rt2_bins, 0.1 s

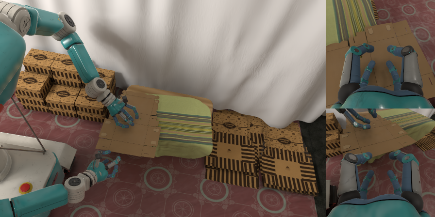R 448 130 221, 36 84 -41, 54 -54 -64, 53, tips 0 -33 123, 33 0 123, 0 33 123, -33 0 123. L 487 321 244, 75 -21 -63, 24 -80 55, 43, tips 0 28 123, 28 0 123, 0 -28 123, -28 0 123. Camera 661 -401 1263, -4 63 -78, 99 15 7

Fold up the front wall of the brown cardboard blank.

0 129 129 127 128 128 127 147 128 128 128 128 128 128 128 128 128 128 128 128 128 128 128 128 128 128 169 128 128 128 128 128 128 128 128 128 128 128 128
